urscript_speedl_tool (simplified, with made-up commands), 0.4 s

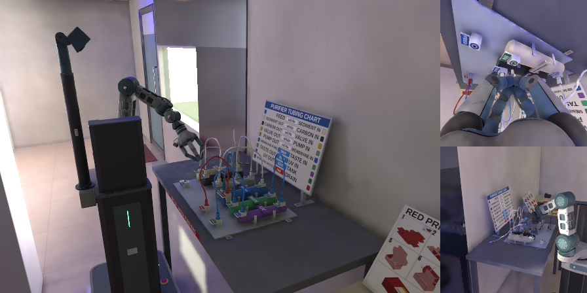R -126 589 1588, 52 77 -38, 85 -45 26, 4, tips 0 -10 159, 9 0 160, 0 14 157, -13 0 158. Base. Camera 728, -1 32 95, 100 2 0

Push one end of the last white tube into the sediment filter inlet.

speedl(in_tool([0.004, -0.004, 0.006, 0.00, 0.00, 0.01]), a=5)
rq_move(255)
set_thumb([0.000, 0.000, 0.000])
set_index([0.000, 0.000, 0.000])
set_middle([0.000, 0.000, 0.000])
set_ring([0.000, 0.000, 0.000])
set_base([0.000, 0.000, 0.000])
